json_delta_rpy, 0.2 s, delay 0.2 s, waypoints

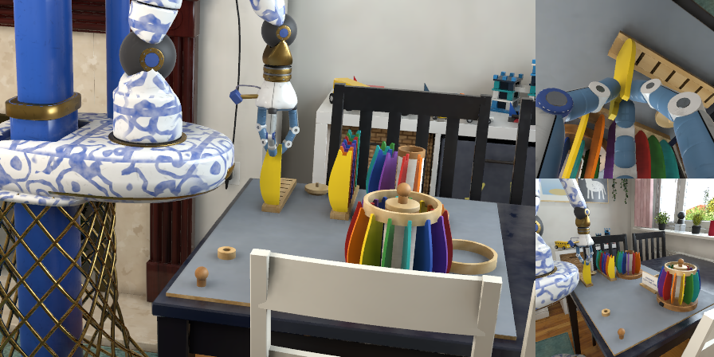R 302 123 148, 0 0 -100, 0 100 0, 8, tips 0 -13 147, 8 6 148, -11 7 146. Base. Camera 632 -1666 640, -18 94 -29, 98 20 4

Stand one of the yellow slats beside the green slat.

{"arm": {"position": {"x": 5.8, "y": 1.6, "z": 32.1}, "grip": 0.25, "thumb": {"thumb_x": 0.0, "thumb_y": 34.7, "thumb_z": -23.6}, "index": {"index_x": -33.7, "index_y": -21.2, "index_z": -34.9}, "middle": {"middle_x": 35.4, "middle_y": -22.2, "middle_z": -32.5}}, "base": {"forward": 0.2, "left": 0.1, "turn_left": 0.0}}
